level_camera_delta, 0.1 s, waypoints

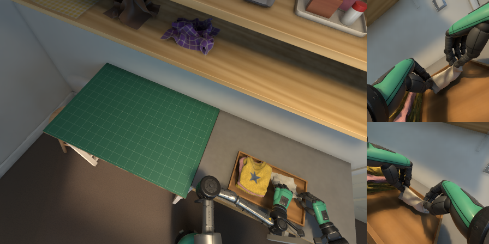R 713 928 101, -22 78 58, 3 -59 81, 0, tips 16 43 123, 21 57 125, 4 58 125, -12 50 121, -28 54 109. L 627 930 139, 36 80 48, -38 60 -71, 0, tips 15 -38 125, 18 -53 126, 5 -50 126, -13 -47 122, -28 -49 110. Base. Camera 1007, 10 87 48, 99 -12 0

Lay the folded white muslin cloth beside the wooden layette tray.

R495515485503499500500t501507498i500493497m500496499r500500499l500500500 L495515485499500500501t504471487i502519492m500508496 B500500500
